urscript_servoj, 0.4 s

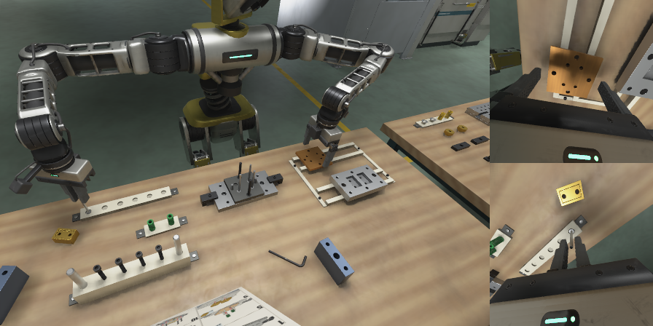R joints 100 104 -103 108 -93 87 -144, 290 -513 78, 0 0 -100, -52 -85 0, 15. L joints 87 59 -100 128 81 -82 -22, 338 206 49, 0 0 -100, 100 -3 0, 110. Torso joints 410. Base. Camera 813 -338 627, -62 35 -70, 42 90 8
servoj([1.7422, 1.8070, -1.7987, 1.8790, -1.6262, 1.5210, -2.5125]) # right
rq_move(221) # right
servoj([1.5254, 1.0247, -1.7369, 2.2324, 1.4213, -1.4234, -0.3787]) # left
rq_move(0) # left
set_torso([0.410])
set_base([0.000, 0.000, 0.0000])

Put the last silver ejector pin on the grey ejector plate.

servoj([1.7377, 1.8070, -1.8029, 1.8784, -1.6278, 1.5123, -2.5128]) # right
rq_move(255) # right
set_base([0.000, 0.000, 0.0001])
